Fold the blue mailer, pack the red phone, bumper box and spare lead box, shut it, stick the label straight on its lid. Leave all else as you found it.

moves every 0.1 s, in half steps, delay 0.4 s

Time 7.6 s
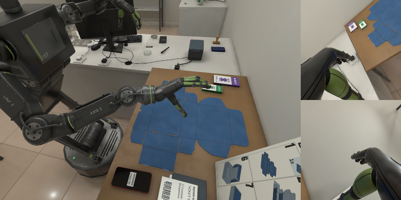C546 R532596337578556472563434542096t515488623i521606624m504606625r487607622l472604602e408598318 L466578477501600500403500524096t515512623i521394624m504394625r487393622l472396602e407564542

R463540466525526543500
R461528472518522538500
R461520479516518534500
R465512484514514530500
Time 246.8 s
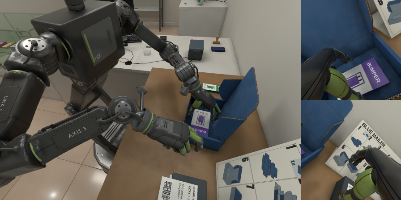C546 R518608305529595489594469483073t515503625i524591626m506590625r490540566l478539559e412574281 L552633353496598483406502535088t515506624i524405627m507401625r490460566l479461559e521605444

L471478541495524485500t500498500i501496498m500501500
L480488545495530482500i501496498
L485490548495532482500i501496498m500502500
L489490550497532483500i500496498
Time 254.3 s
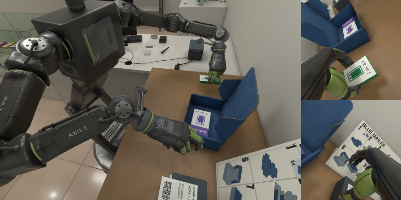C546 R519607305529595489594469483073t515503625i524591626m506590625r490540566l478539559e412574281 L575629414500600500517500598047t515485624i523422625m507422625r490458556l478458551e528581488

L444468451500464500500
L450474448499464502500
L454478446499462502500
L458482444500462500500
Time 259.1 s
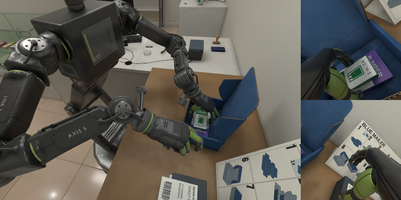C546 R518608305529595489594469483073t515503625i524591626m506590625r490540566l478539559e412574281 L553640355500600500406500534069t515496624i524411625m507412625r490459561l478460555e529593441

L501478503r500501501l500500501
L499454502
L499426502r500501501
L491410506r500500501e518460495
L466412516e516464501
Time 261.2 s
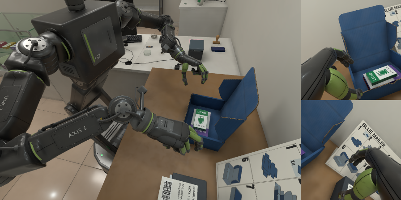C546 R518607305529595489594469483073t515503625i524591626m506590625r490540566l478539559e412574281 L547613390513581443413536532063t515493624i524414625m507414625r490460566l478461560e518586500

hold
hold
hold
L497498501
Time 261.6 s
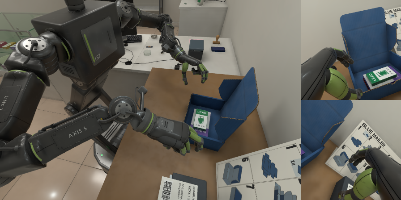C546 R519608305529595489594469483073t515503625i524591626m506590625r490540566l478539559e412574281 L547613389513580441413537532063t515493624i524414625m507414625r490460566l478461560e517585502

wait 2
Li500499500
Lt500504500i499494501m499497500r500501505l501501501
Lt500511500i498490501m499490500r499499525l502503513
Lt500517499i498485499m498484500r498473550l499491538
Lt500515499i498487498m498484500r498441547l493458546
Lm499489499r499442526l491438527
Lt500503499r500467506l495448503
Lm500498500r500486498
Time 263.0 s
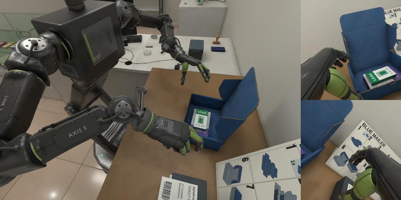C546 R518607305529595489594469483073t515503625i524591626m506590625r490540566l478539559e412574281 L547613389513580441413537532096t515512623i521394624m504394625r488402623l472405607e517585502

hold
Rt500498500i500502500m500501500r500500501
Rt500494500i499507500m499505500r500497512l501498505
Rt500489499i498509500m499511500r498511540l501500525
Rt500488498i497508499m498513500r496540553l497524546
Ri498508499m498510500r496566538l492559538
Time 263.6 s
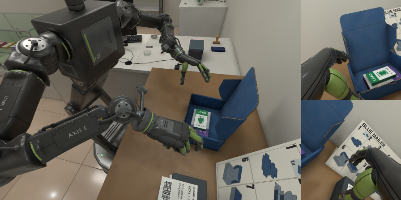C546 R518607305529595489594469483073t515503625i524591626m506590625r490540566l478539559e412574281 L547613389513580441413537532096t515512623i521394624m504393625r488393621l472396602e517585502

Rt500495499m499505500r500548515l492561515
Rr501523500l496535497
Rr501511498l500512495
Rl501506497
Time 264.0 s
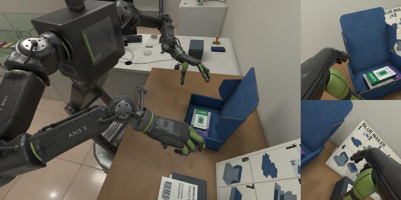C546 R518607305529595489594469483096t515491623i521601625m505603625r487564617l477550600e412574281 L547613390513580441413537532096t515512623i521394624m504393625r488393621l472396602e517585502

hold
Rr500501500
hold
hold
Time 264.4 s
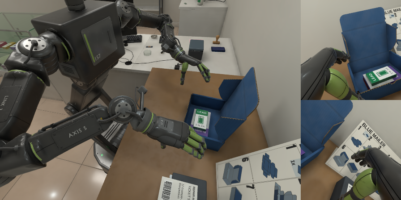C546 R518607305529595489594469483096t515487623i521606624m504606625r488604622l472601604e412574281 L547613390513580441413537532096t515512623i521394624m504393625r488393621l472396602e517585502

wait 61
R523474527500502500500 L499502502t500495501i500505501m500505500r500506500l500503502
R547448552502506501500 L499504502t500490502i500508501m500511500r500511500l501508504
R557438563503508499500 L500506500t500491501i500507501r500506500l500504502
R557438563503508499500 L500508500t500493501i500510500m500508500r500506500l500506503
R552440563503508499500 L499506502t500495500i500505500m500505500r500506500l500506503
R552438563501508498500e595472531 L499506502t500490500i500508500m500510500r500511500l501507503
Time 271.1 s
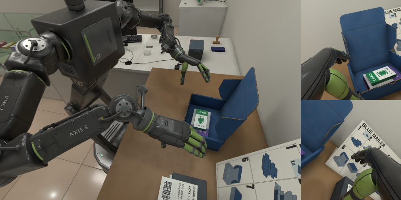C546 R520606307529595489594469483096t515487623i521606624m504606625r488607622l472604603e415574281 L547613389513580441413537532096t515511623i521396625m504395625r488395621l472396603e517585502

R557440559501508498500 L499506502t500495500i500501500m500501500r500507500l501505502
R561442557503508499500t500501500 L497506501t500485500i500508500m500504500r500506500l500505501
R561444557503508499500 L497506501t500492500i500509500m500506500r500505500l500509501
R557448552501506498500t500510501i500492501m500494500r500494500l500496502 L497506501t500498500i500501500m500502500l500504500
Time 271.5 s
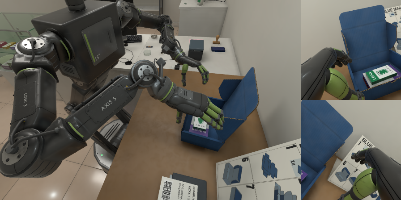C546 R533593321528595490592470476096t515487623i521606624m504606625r488607622l472604603e437573286 L547615389512580441413537532078t515501625i521408625m504406625r488405621l472405607e516586502

R546460535501504498500t500510501i500491501m500488500r500488500l500491504 L498506499t501486498i500508499m500507499r499506500l500504500
R537472520t500514501i500488501m500488500r500488500l500490505 L498504499t500492500i500510500m500510500r499510500l500508500
R532478509501502498500t500514501i500488500m500488500r500488500l500488503 L497504498t500490500i500512500m500512500r500512500l500512500
R534478506t500514500i500488500m500488500r500488500l500490501 L497506498t499492500i500512500m500512500r500512500l500511500
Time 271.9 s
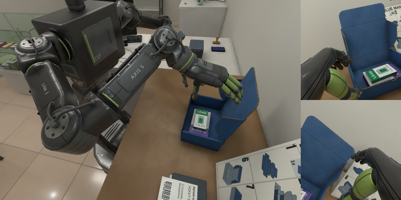C546 R546580333528596489591470470096t515488623i521606624m504606625r488607622l472604603e456566296 L547617390513580441413537532057t515487625i521416626m504413625r488414621l473414609e516587502

R547482502t500512500i500489500m500488500r500488500l500489500 L497506498t499491500i500512500m500512500r500512500l500511500
R564488494t500504500i500490500m500488500r500489500l500495500 L498506499t500491500i500509500m500512500r500512500l500509500
R577498481t501508500i500495500m500498500r500494500e533484541 L497506501t500491500i500505500m500512500r500510500l500508500
R577510474499502497500t500502500i500496500m500496500r500496500l500499500e530490541 L497506501t500497500i500506500m500505500r500505500l500506500
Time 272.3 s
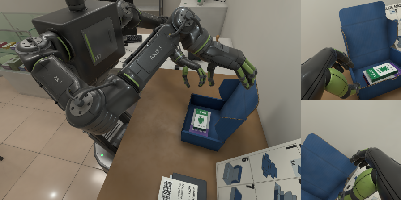C546 R556574339528596489590470468072t515504624i521591626m504592625r488592622l473590609e466561304 L547619390513580441413537532038t516478624i521426625m504424625r487425621l473424609e516588502

R548508479499502497500t500503500e517494525 L498502499t500496500m500504500r500503500l500504500
R514502490t500511498i500492499m500494499e504498508 Lt500494498i500504499m500502499r500501500
Rt500501500i500499500m500499500e498502499 Lt500498500i500502500m500502500
Rt500498500 Lt500495498i500504499m500502499
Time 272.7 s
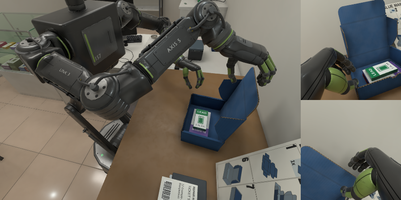C546 R570572338527596489590471467049t515515625i521578625m504578626r488579622l473580609e473558312 L547621390513580441413537532013t515467624i521438625m504439625r487440622l472436609e515589502

Lt500503501i500499500m500499500
Rt500497500 Lt500502501i500499500m499500500
hold
R498498496 L499498497
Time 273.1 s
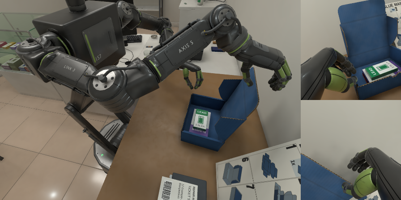C546 R577573336528595489589470467036t515523624i521573625m504575625r488577622l473579609e475557315 L547621389513580441413537532003t515462624i521443625m504443625r487443622l472440609e515589502

hold
R497498498
hold
hold
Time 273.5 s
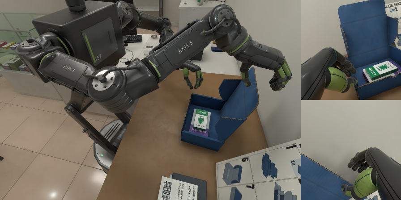C546 R577573336528595489589470467043t515518624i521575626m504576625r488577622l473579609e475557315 L548621390513580441413537532005t515464624i521443625m504443625r487443622l472440609e515589502

R496508499 L497514498
R496520499502500501500 L497528498
R495526497501500503500 L497526498
R495522497 L497518498
R494522498 L497516498
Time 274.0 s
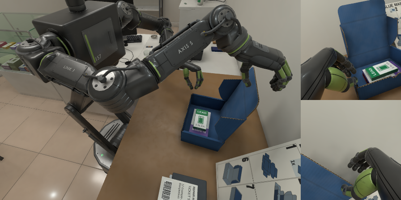C546 R577573335528595489589470467043t515517624i521575626m504576625r488577622l473579609e475557315 L548621389513580441413537532005t515464625i521443625m503443625r487443622l472440609e515590502

R494524501 L498514499e498502496
R494524501 L497514501e499498497
R494520501 L497514501e497504498
R494514501 L498514499
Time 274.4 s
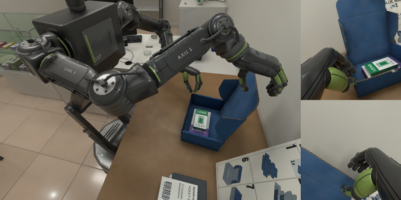C546 R577578335527596489590471467043t515517624i521575626m504576625r488577622l473579609e474560315 L548627389513580441413537532005t515464625i521443625m503443625r487443622l472440609e514593501

hold
R499500497 Lt497503500m501500500
Rt500505500i500495500m500495500r500495500l500494500 Lt497504501
Lt496505501
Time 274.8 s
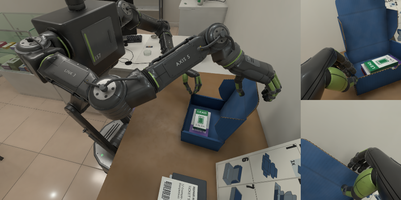C546 R576583335527596489590471467043t515517624i521575626m504576625r488577622l473579609e474563314 L547629389513580441413537532003t516462624i521443625m503443625r487443622l472440609e513593501

Ri500494500m500495500r500495500l500494500 Lt497504501m500499501
Rt500504500i500494500m500495500r500495500l500495500 Lt498499499i500502499m499500500
Ri500494500m500495500r500495500l500495500 Lt499496499i500504499m500501500
Rt500504500i500494500m500495500r500495500l500495500 Lt499495499
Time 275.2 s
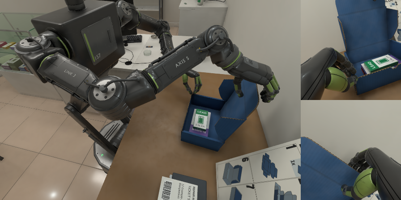C546 R576585336527596489590471467041t515518624i521574626m504575625r488576622l473578609e474563314 L548630389513580441413538532002t517460623i521443625m504443625r487443622l472440609e513593501

Rt500504500i500494500m500495500r500495500l500495500 Lt499493498i500504499m500502500
Rt500504500i500494500m500495500r500495500l500495500 Li500502499r500505500l500506500
Rt500504500i500494500m500494500r500495500l500495500 Lt499497499i500501499m500501500
Rt500504500i500494500m500494500r500495500l500495500 Lt499499499
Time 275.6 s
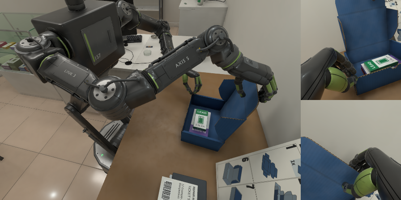C546 R576585335527596489590471467028t515524624i521566626m504568626r488569622l473570609e474563314 L548630389513580441413538532001t517460623i521445624m504444624r487443622l472440609e513593501

Rt500504500i500494500m500494500r500495500l500495500 L498508499502500501500i500499500
Rt500505500i500494500m500494500r500495500l500495500 Lt499499500m500500501
Rt500505500i500495499m500494499r500495500l500495500 Lt499496499i500502500
Rt500505500m500495499r500495500l500495500 Lt499494498i500503499m500501500
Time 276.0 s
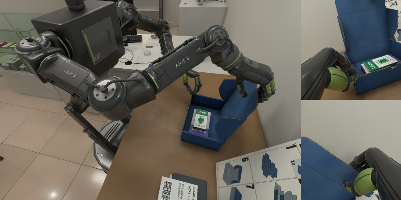C546 R576585335527596489590471467017t515528624i521559626m504561626r488562622l472563609e474563314 L548630389513580441413538532000t517458623i521446624m504444624r487446622l472445610e513593501

Rt500503499i500496499m500499499r500491500l500492500 Lt499495498
Rt501510496i500494498m500499499l500497500 Lt499499500i500501500m500500501
Rt502518493i499490496m500497498l501498499
Rt502521492i499491496r500497498l502498499 Lt499498500
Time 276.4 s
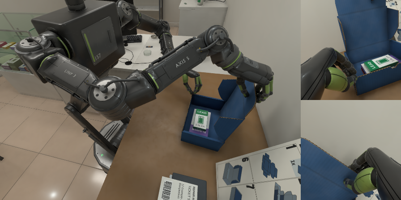C546 R576584335527596489590471467005t515533624i521552626m504553625r488556622l472557609e474563314 L548630389513580441413538532000t517458623i521445624m504444624r487447622l472446609e513593501

Rm500497499r501496498l501498499 Lt499499499
Rl501499500 Lt499501500i500499500
Lt498502500m500499501
hold
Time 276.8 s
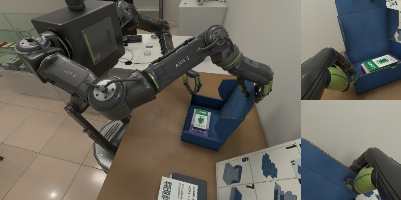C546 R576584336527596489590471467000t515534624i521549625m504550624r487549623l472553609e474563314 L548630389513580441413538532000t517458623i521446625m504444624r487447622l472446609e513593501

Rl501498499
L496510499t499499500i500501500m500500501r500497500l500496500
L496514499t499498499i500502499r500501500l501500500
R491498499498500492500 L498516499t499497499r500501500
R480498506493500478500 Lt499499500l500502500
R470498509488502468500 Lt499498500
R467500510487502465500
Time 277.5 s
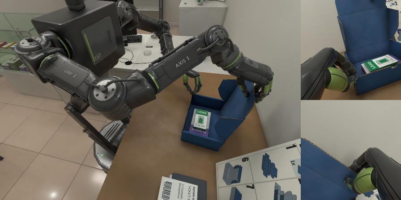C546 R576585335527596489590471467000t515535624i521549625m504550624r488549622l472553609e474563314 L548630389513580441413538532000t517458623i521445625m505444624r487446621l472444609e513593501

R467504510487502465500 Lt499497499m499501500
R467506510487502465500
R470508509487500465500 Lt499498499
R474512507487500465500 Lt499499500
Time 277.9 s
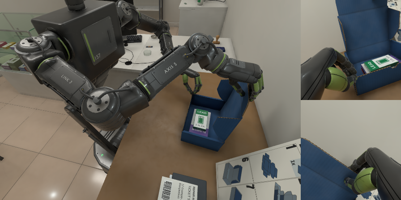C546 R572584337543589483584454469000t515535624i521549625m504550624r488549622l472554609e469568309 L548630389513579441413538532000t517458623i521446624m505444624r487448621l472446609e513593501

R475514505487502465500e476542494 Lt499498499
R477518506487502465500 Lt499497499i500502500
R481522504487502465500
R482526502487502465500t502518493i500492497r501495497l500498499 Lt499499500i500501500m500500501
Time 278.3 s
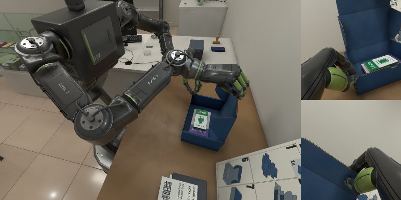C546 R566585339564573476569432475000t515535624i521549625m504550624r488549623l472554609e463577305 L548630389513579441413538532000t517458623i521446624m504444623r487448621l472446609e513593501

R484532502487502465500
R488534500489502466500e486540515
R491536499489502466500t501517494m501496498e492534516
R497536498489502466500 Lt498500500
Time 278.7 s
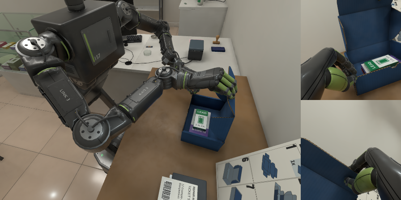C546 R561587341580551470548414483000t515535624i521549625m504550624r488549623l472554609e458586304 L548630389513579441414539532000t517458622i521446625m504444623r487448621l472446609e513594501

R497540498489500469500 Lt498501500
R496540499490500475500 Li499500500
R496544502492502480500 Lt498502500
R496546502492502483500 Lt499501500
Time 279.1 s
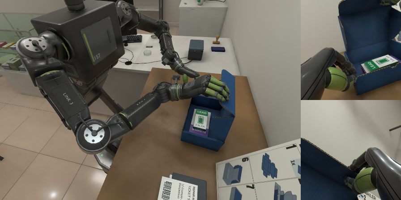C546 R558590342591525466523403492000t516537623i522550625m504550624r488550622l472554609e454594306 L548630389513579441413539532000t517457623i521445625m504443624r487448621l472446609e513594501

R499536502496500488500 Lt499499500i500502499
R502522501 Lt499497499i500503499m500501501
Lt499496499
hold
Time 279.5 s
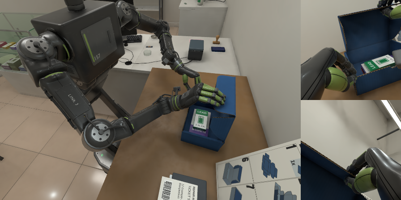C546 R557597343593504464504400499000t516537623i522550625m505550624r488550622l472552609e454600311 L548630389513579441413539532000t517458622i520445625m504444623r487448621l472446609e513594501

Lt499500500i500501500
L498516499t499499500
Rt502516494i498490496m500495497r500496498
Lt499500500m500501501
Lt499501500i500501499
R501500498500500500500
Lm500500501
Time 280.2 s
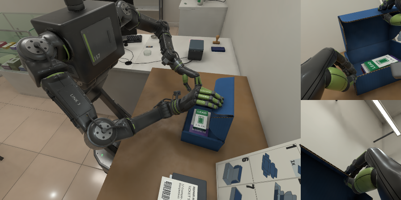C546 R557599343593499464499400501000t515536624i522550626m505550624r488549622l472552609e455602314 L548630389514579441414539532000t517457623i520445625m504443624r487448621l472446609e513594501

hold
hold
R501500498500500500500
hold
R501502498i498491496r501495498
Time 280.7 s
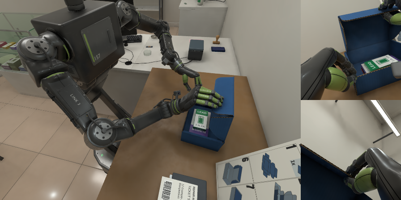C546 R556598343594497465498400501000t515536624i522550625m505550624r487549622l472552609e455602314 L548630389514579441414539532000t517458622i521445624m504444624r487448621l472446609e513594501

hold
hold
Ri500492497
Rt502510497i500495498m500497498r501497499 Lt499498500i500502500m500501501
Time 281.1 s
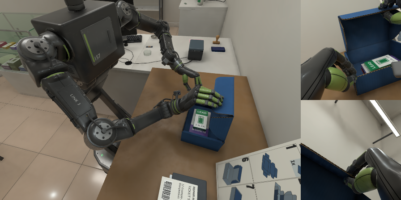C546 R556597343594497465497400502000t515536624i522550625m505550623r487549622l472552609e455602313 L548630389514579441413539532000t517458622i521445624m504443624r487448621l472446609e513594501

Rt500502500i500499500m500499500r500499500 Lt499496499i500503499
Rt500498500i500502500m500502500r500502500l500502500
Rt500497500i500506501m500504500r500505500l500504500 Lt499498499i500502499
Rt500494500i500509499m500508500r501504498l499509500 Lt499499500i500501500
Rt500496500i500508498m500509501r501509499l499509500 Lt499500500
Rt500499500i500511497m500508501r501507500l500507501
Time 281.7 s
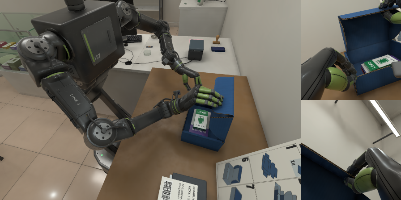C546 R556597343594497465497400502000t515535624i520551626m505551624r487550622l472552609e455602313 L548630389514579441413539532000t517457623i521446625m505443624r487448621l472446609e513594501

Ri500509498m500503501r501508500 Lt498501500i500501500
Rt500494500i500514497m499509500r501512499l500509500 Lt498502501m499500501
Ri500506501m499508500l500504500
Ri500501502m499507499r500505500l500505500 Lt498502501i500500499
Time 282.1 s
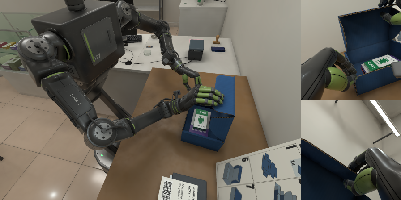C546 R556598343594497465497400502015t515531624i521560625m505560625r487559622l472562609e455602313 L548630389513579441413539532000t517457623i521445625m505443624r487448621l472446609e513594501

Rm500502500r499499501l501504500 Lt498503501
R496502499t500498500m500499500r499498501l501504499 Lt498504501i500499500
R489506502502500504500
R481508507i501499500l500499500 Lt499502500i500501500
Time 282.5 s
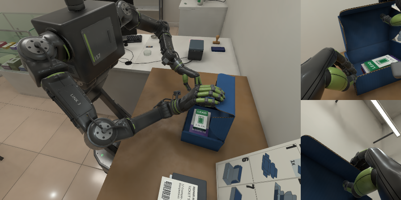C546 R557598343594497465498400502031t515526624i521572624m504570625r488572621l472570609e455602314 L548630389513579441413539532000t517457623i521445625m504443624r487448621l472446609e513594501

R475500510501502503500r500499499
R469494511m501498500 Lt499501500m500500501
R463490512 Lt499499500i500502499
R463484512i500498500m500499500 Lt499497499i500503499m500501501
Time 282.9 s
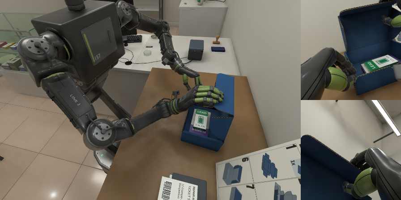C546 R555599344594499465500400501032t515524624i521571625m504571625r487571622l473574609e454603313 L548630389513579441414539532000t517458623i521444625m504444624r487448621l472446609e513594501

R470470509i500499500
R481458504r500499500l500499500 Lt499497499
R496448499502500501500t501505499i499497499m500498499e504478483 Lt499499500i500501500m500501501
R512446493502500504500t501513498i499493499m500496499r500495500l500495500e513472484
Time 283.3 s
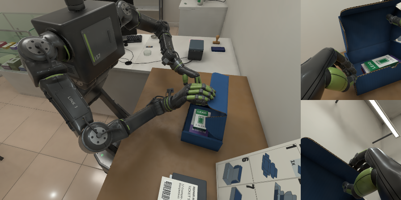C546 R549598346593500464501400501032t515524624i521570625m504570625r487571621l473573609e450604311 L548630389513579441414539532000t517458622i521445625m504444624r487448621l472446609e513594501

R531450485504500508500t500503500i500496500m500496500
R545456479505500510500t500500502i500498501m500496501r500496500l500495500
R548458479504498512500t500499502i500497501m500496501r500496500l500495500 Lt499500500
R546460477506498513500t500507501i500496500m500495500r500496500l500495500 Lt499501500i500501500m500500501
